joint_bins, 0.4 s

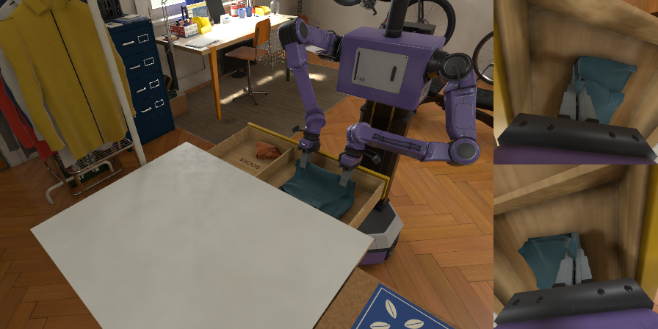R joints 119 5 22 122 -117 -34 49, 399 -136 744, 27 -1 -96, -96 0 -27, 8. L joints 33 30 112 115 -10 113 123, 403 56 746, 27 0 -96, 96 0 27, 8. Torso joints 726. Base. Camera 1336 416 1567, -58 -55 -60, -66 75 -5

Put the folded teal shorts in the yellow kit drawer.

109 134 131 131 105 98 158 11 118 131 120 130 112 117 141 12 128 128 128 128
